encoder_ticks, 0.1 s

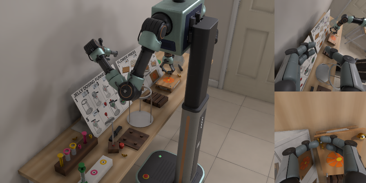R joints -29 33 101 30 -71 -168, 256 -394 49, 0 0 -100, -100 10 0, 10, tips 0 -12 129, 12 8 131, -12 21 130. L joints 2 30 124 83 -92 63, 399 134 387, 6 -80 -59, -89 -32 34, 25, tips 0 22 145, 12 -20 146, -12 -21 146. Torso joints 914. Base. Camera -539 1473 1229, 41 -72 -56, -87 -50 1
1720,2419,3198,2389,1245,137,10,0,-12,129,12,8,131,-12,21,130,2072,2385,3456,2993,1001,2759,25,0,22,145,12,-20,146,-12,-21,146,914,0,0,2048

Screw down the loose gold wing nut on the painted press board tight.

1721,2419,3196,2390,1245,212,2,0,-9,127,12,3,128,-12,17,129,2072,2385,3456,2993,1001,2759,26,0,22,145,12,-20,146,-12,-21,146,914,0,0,2048
